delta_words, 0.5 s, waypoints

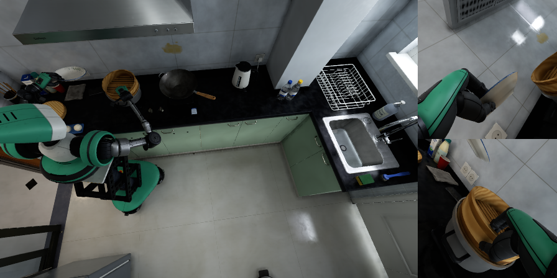R -643 1061 821, -20 94 28, -61 -34 72, 2, tips 16 35 124, 20 54 125, 6 50 125, -12 48 122, -26 53 108. L -1007 917 846, 30 68 67, -41 73 -55, 0, tips 16 -36 123, 21 -50 125, 4 -47 124, -13 -46 122, -28 -48 109. Base. Camera 1617, 1 92 40, 100 -1 0

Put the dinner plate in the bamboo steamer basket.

R near 1 tipaway 0 open 12t500492500i499508500m498510500r500510501l500507501 L up 1 tipaway 0t499462479i497520490m501502499r501502499l500502500 B500500500
